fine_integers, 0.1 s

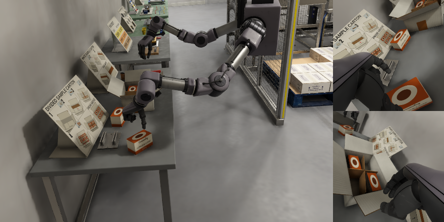R 708 -75 237, 4 11 -99, 48 87 12, 18, tips 15 30 124, 22 63 126, 5 63 125, -11 40 66, -27 38 59. L 535 614 137, 0 -1 -100, -91 42 -1, 51, tips 15 -1 124, 25 -91 125, 5 -44 74, -11 -40 66, -27 -38 59. Base. Camera 41 1729 814, 26 -85 -46, -96 -26 -7
70772,-7475,23739,7735,30229,1845,1760,1460,3028,12402,2187,6301,12551,500,6276,12530,-1133,4039,6586,-2710,3784,5925,53548,61399,13724,16878,-26430,163,5132,1470,-100,12428,2453,-9110,12541,500,-4356,7440,-1130,-4012,6626,-2704,-3757,5934,0,0,0

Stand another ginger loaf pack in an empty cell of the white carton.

70775,-7517,23744,7734,30232,1829,1811,1454,3038,12402,2193,6305,12550,500,6354,12515,-1155,4044,6540,-2740,3787,5880,53404,61731,13648,16889,-26464,85,5098,1479,-91,12427,2445,-9125,12540,500,-4352,7468,-1123,-4010,6636,-2722,-3768,5880,-4,-6,1
